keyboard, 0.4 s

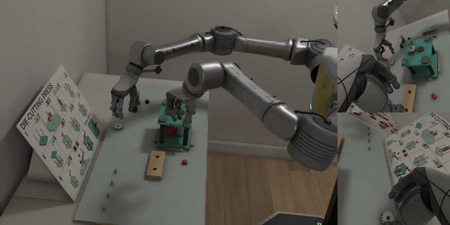R -118 870 1445, 0 100 0, -62 0 -79, 45, tips 14 20 134, 26 81 135, 7 82 136, -11 44 71. L 78 728 1175, 0 100 0, 55 0 -83, 30, tips 15 -28 134, 26 -73 135, 7 -74 135, -11 -44 71. Base. Camera 958, 3 51 86, 100 -5 0

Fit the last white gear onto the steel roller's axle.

R> a27 f19 w7 q2
